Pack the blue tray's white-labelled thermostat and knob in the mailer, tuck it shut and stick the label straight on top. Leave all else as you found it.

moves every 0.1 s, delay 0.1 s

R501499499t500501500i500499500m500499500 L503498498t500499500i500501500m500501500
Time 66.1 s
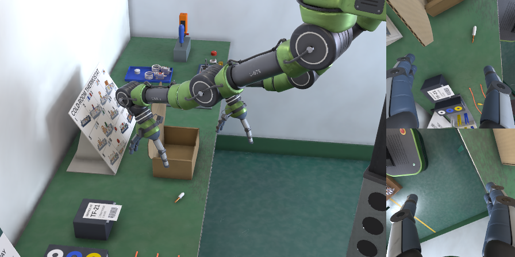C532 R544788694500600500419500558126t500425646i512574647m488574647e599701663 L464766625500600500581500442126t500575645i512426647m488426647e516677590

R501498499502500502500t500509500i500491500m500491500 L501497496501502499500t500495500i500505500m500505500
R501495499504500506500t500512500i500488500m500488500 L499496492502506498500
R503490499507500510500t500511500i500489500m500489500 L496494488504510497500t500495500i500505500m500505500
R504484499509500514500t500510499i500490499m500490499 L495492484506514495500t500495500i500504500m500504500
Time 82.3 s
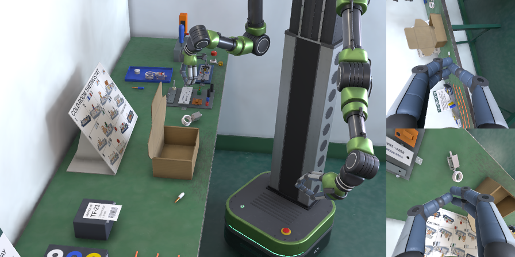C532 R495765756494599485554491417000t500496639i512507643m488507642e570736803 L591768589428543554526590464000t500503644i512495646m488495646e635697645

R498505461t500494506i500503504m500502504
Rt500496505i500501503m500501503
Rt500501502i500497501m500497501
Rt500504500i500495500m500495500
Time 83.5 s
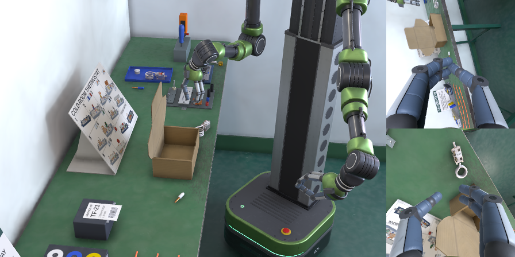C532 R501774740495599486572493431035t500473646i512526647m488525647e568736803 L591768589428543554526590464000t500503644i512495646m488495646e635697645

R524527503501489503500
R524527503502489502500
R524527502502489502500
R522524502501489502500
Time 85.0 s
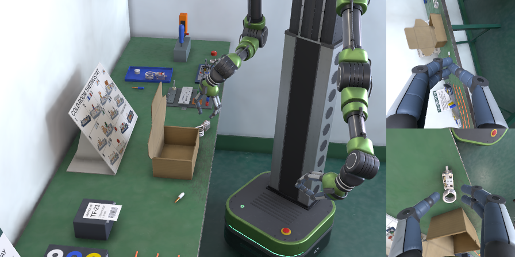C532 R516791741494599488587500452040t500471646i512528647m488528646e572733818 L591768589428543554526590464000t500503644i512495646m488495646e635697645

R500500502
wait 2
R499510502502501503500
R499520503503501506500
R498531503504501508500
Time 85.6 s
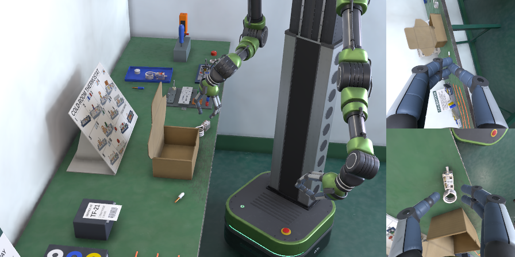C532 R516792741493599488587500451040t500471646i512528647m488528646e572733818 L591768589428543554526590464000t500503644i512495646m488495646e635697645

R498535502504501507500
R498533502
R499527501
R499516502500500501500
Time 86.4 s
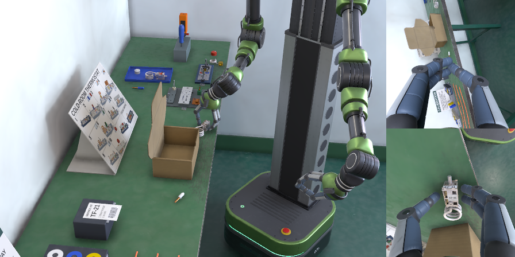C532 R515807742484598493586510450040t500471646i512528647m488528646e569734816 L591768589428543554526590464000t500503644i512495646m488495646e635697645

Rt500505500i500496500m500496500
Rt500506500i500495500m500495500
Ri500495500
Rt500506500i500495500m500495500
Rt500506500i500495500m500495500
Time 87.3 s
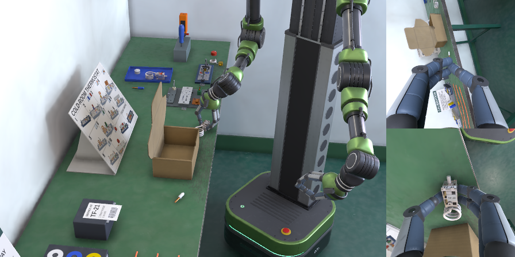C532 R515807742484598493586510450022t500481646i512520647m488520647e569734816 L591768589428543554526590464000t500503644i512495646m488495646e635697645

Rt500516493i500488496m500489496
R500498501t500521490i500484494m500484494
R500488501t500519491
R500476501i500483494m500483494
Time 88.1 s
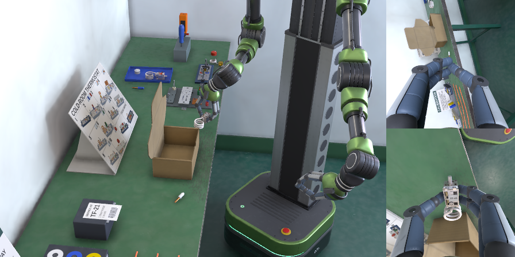C532 R515794741485599493587510452019t500484644i512520647m488520647e570734817 L591768589428543554526590464000t500503644i512495646m488495646e635697645

R490439477500484500500
R487441472500480500500
R484447467500478500500
R482454463500477500500
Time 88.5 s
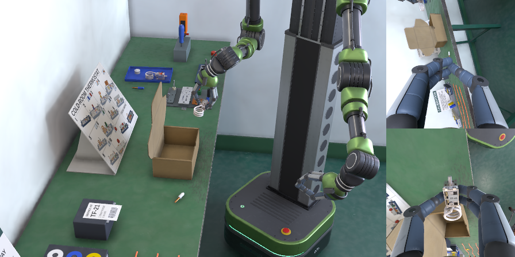C532 R512774733486599490595510469019t500484644i512520647m488520647e569735813 L591768589428543554526590464000t500503644i512495646m488495646e635697645

R480467458499477501500
R479478454499477501500
R476493450499477500500
R475504447499477500500
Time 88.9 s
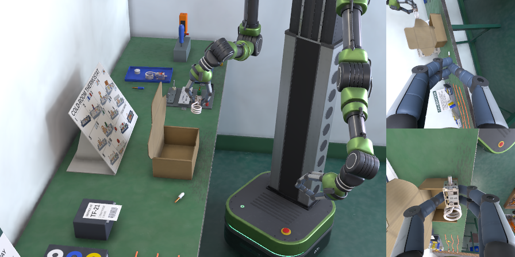C532 R505763719489599487599510495019t500484644i512520647m488520647e564736802 L591768589428543554526590464000t500503644i512495646m488495646e635697645

R473514445499477500500
R473519444499477500500
R473521443499478501500t500517493i500482493m500482493
R473521444499478501500
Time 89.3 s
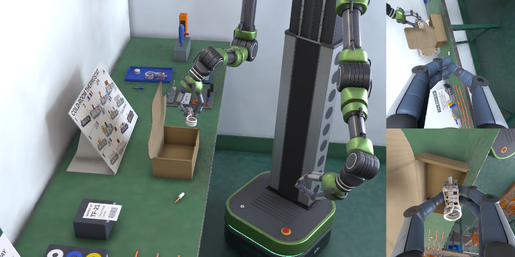C532 R497768700494599485597510521019t500484644i512520647m488520647e558736788 L591768589428543554526590464000t500503644i512495646m488495646e635698646

R475520448499480500500
R478518454499482500500
R482515463499485500500
R487511472499489500500
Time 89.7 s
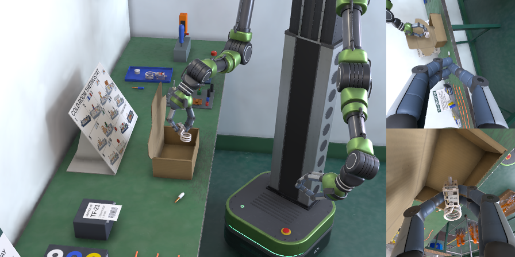C532 R489775682497599484590510543019t500484644i512519647m488519647e550734775 L591768589428543554526590464000t500503644i512495646m488495646e635698646

R492506484499493500500
hold
hold
hold
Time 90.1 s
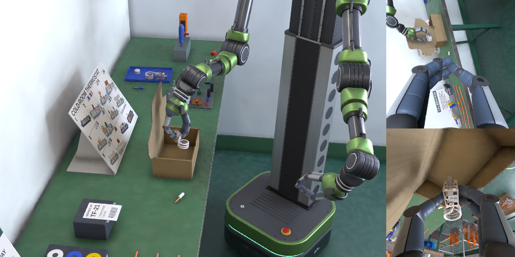C532 R486777676498599483586510550019t500484644i512519647m488519647e546732769 L591768589428543554526590464000t500503644i512495646m488495646e635698646

R500509502
R499519502
R499532502
R499538503
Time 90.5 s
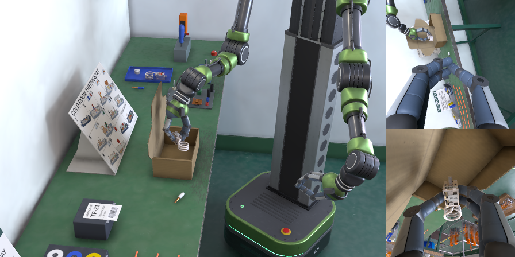C532 R486781676498599483586510550019t500484644i512519647m488519647e546732769 L591768589428543554526590464000t500503644i512495646m488495646e635698646

R499543503
R499544503
R500541502
R500536501
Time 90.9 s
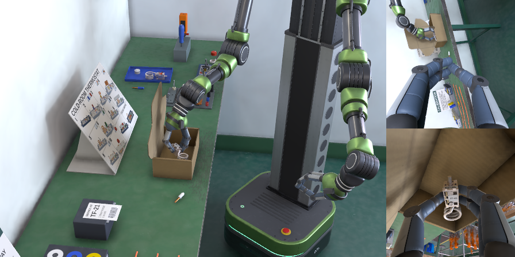C532 R485795677499599483586510550019t500484644i512519647m488519647e546732769 L591768589428543554526590464000t500503644i512495646m488495646e635698646

R500529501
R500522502
R501513502
hold
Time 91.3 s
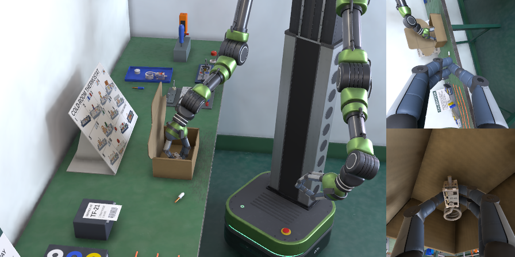C532 R485805677498599483586510550019t500484644i512519647m488519647e545731767 L591768589428543554526590464000t500503644i512495646m488495646e635698646

hold
hold
hold
Rt500508497i500491497m500491497
R499498501t500501500i500499500m500499500
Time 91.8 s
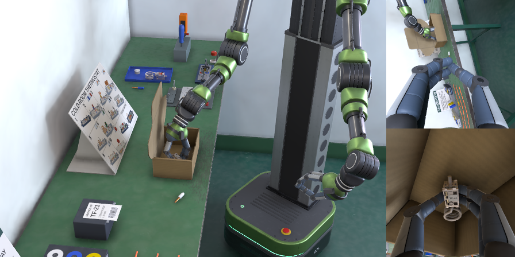C532 R486806677498598483586510550019t500484644i512519647m488519647e545731767 L591768589428543554526590464000t500503644i512495646m488495646e635698646

Rt500499500i500502500m500502500
R499495501t500498500i500503500m500503500
R500487502t500497500i500504500m500504500
R500476502t500491500i500507500m500507500
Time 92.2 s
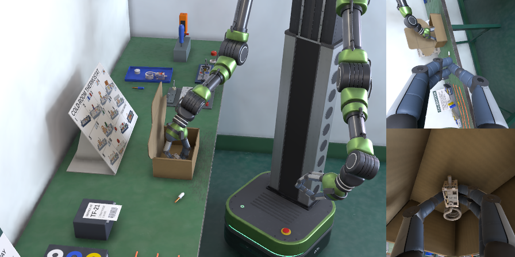C532 R485806677498598483586510550023t500481645i512522647m488522647e545731767 L591768589428543554526590464000t500503644i512495646m488495646e635698646

R500461502t500488500i500509500m500508500
R501449502i500507500
R502439507500501500500
R504438515500503500500
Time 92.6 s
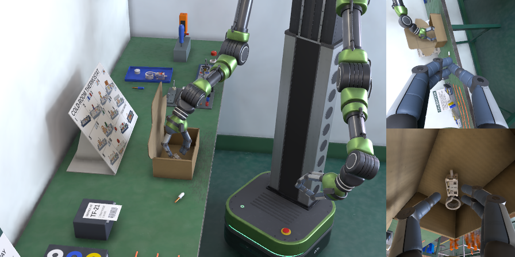C532 R485795677498598483586510550041t500471645i512530647m488529647e546732769 L591768589428543554526590464000t500503644i512495646m488495646e635698646

R509447532500506499500
R513459548500509499500
R517468560501511499500
R518472564501512499500
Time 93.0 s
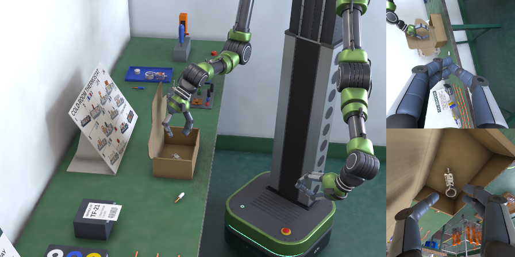C532 R488777685498598482589510545045t500469645i512531647m488530647e550734776 L591768589428543554526590464000t500503644i512495646m488495646e635698646

R518474565501513499500
R516475566501513499500
R513477567501513499500
R510479568501513499500
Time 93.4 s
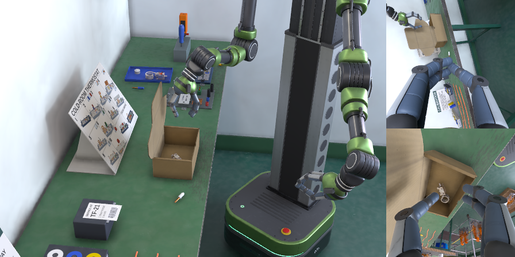C532 R493768706496598483594509532045t500469645i512531647m488530647e558736791 L591768589428543554526590464000t500503644i512495646m488495646e635698646

R505483570501513499500
R501486571501514499500
R495490572501514499500
R490494571501514500500
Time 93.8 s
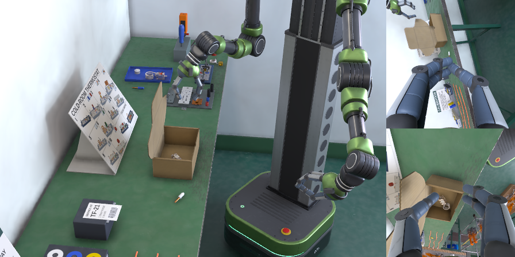C532 R495761728494599484598508518045t500469645i512531647m488530647e568736803 L591768589428543554526590464000t500503644i512495646m488495646e635697645

R484498570501514500500
R479501568501513500500
R475505567501513500500
R472507566501513499500
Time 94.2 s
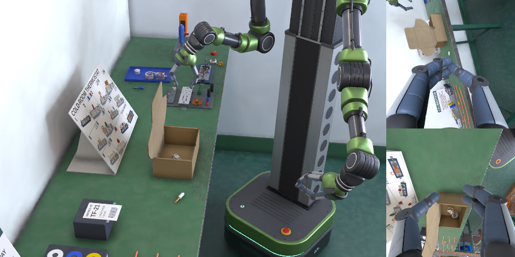C532 R491760751493599486600508502045t500469645i512531647m488530647e578734808 L591768589428543554526590464000t500503644i512495646m488495646e635697645

R470509565501513500500
R469509565501513500500
R468510565501512500500
R468510565501512500500
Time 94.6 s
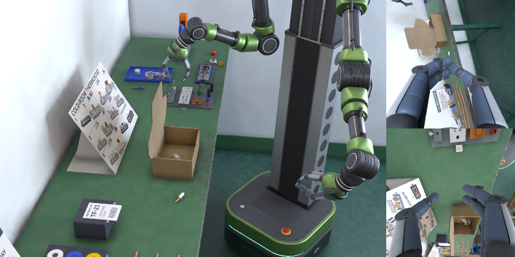C532 R481762772492599487599507488045t500469645i512531647m488530647e582734802 L591768589428543554526590464000t500503644i512495646m488495646e635697645

R468510565501512500500
R468510565501513500500
R469509565501513500500
R469509565501513500500
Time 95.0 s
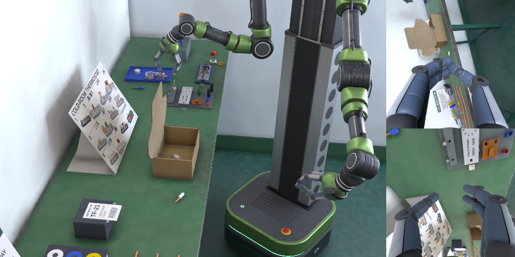C532 R471766793491599489596506474045t500469645i512531647m488530647e576736796 L591768589428543554526590464000t500503644i512495646m488495646e635697645

R469509565501513500500
R468509565501513499500
R469509565501512499500
R469509564501512499500
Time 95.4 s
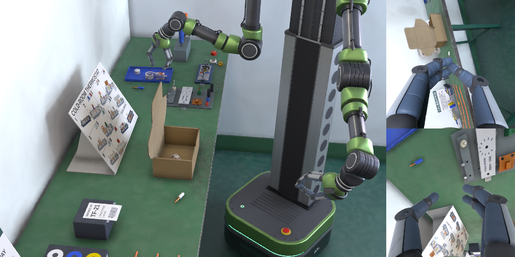C532 R460769814490599490591506460045t500469645i512531647m488530647e564737795 L591768589428543554526590464000t500503644i512495646m488495646e635697645

R469509564501512500500
R469509564501513500500
R469509564501513500500
R470509564501513500500
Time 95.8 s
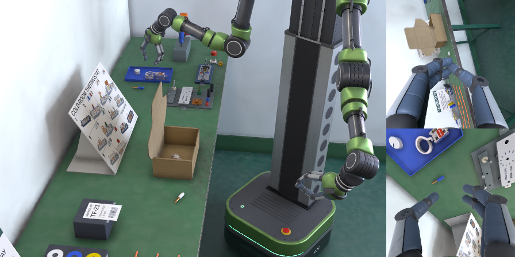C532 R449772835489599492585505448045t500469645i512531647m488530647e549736800 L591768589428543554526590464000t500503644i512495646m488495646e635697645

R470509564501512500500
R470509564501512500500
R470510563501512500500
R471513560501512500500
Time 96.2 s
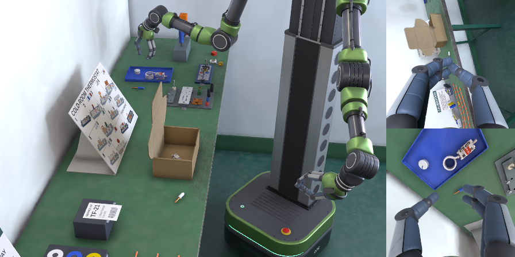C532 R439775856489599494577505436045t500469645i512531647m488530647e535732809 L591768589428543554526590464000t500503644i512495646m488495646e635697645

R476523550501510500500
R483531537501508500500
R491526521
R496515509
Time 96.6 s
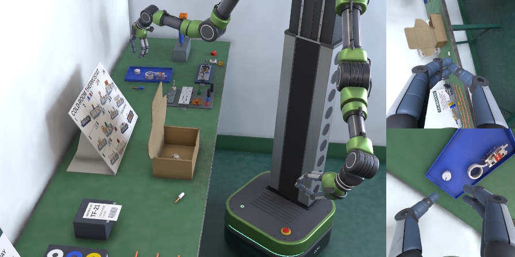C532 R430782874489599496569504427045t500469645i512531647m488530647e522725819 L590768589428543554526590464000t500503644i512495646m488495646e635697645

hold
hold
hold
hold
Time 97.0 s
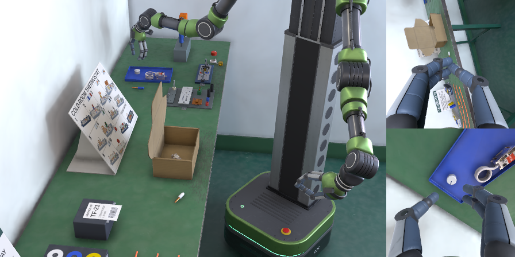C532 R429786876489599497567505426045t500469645i512531647m488530647e521723820 L590768589428543554526590464000t500503644i512495646m488495646e635697645

hold
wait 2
R502499500
hold
hold
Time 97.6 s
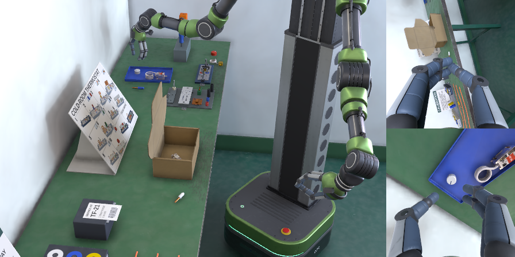C532 R429786876489599497567505426045t500469645i512531647m488530647e521724820 L590768589428543554526590464000t500503644i512495646m488495646e635697645

hold
hold
R500509501
R500516501
R501516501
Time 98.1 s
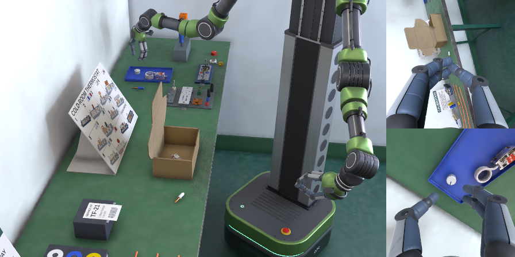C532 R429787876489599497567505426045t500469645i512531647m488530647e521724820 L591768589428543554526590464000t500503644i512495646m488495646e635697645

R501509500
hold
hold
R501500500
hold
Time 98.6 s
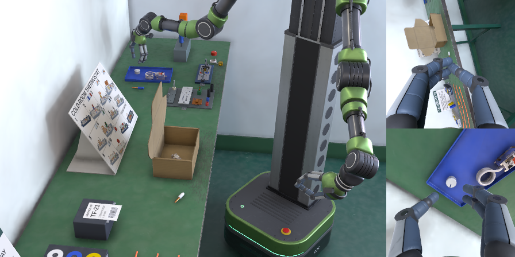C532 R429790876489599497567505426045t500469645i512531647m488530647e520723821 L591768589428543554526590464000t500503644i512495646m488495646e635697645

R501500501499503501500
R501501501499508502500
R501503501498514504500
R501504500497519505500
R501507500497521505500
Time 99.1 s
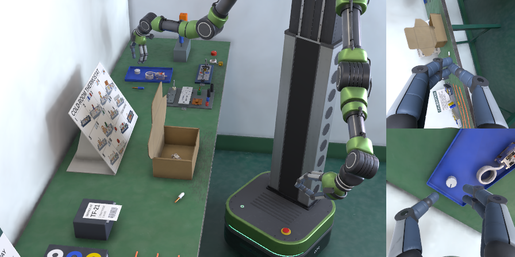C532 R429791876487599497562505421045t500469645i512531647m488530647e521724820 L590768589428543554526590464000t500503644i512495646m488495646e635697645

R501511500496521505500
R500520500497517504500
R499529500498511503500
R498534499
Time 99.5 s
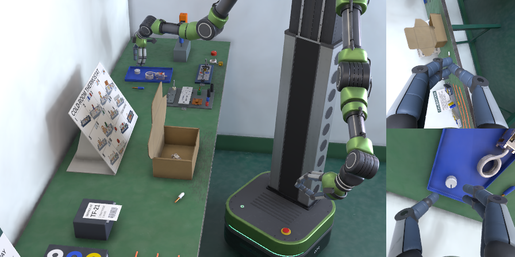C532 R429795876480598496542505409045t500469645i512531647m488530647e520724820 L591768589428543554526590464000t500503644i512495646m488495646e635697645

R499532499
R499523499
R500512500
hold
